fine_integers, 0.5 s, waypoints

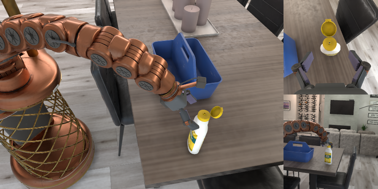R 855 213 203, 58 33 -75, 49 -87 0, 96. Camera 954 -223 753, -39 55 -74, 81 58 0
85475,21343,20266,-26877,-7100,-10174,9596

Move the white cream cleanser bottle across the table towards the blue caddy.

88611,23265,13998,-26745,-7163,-10209,9596
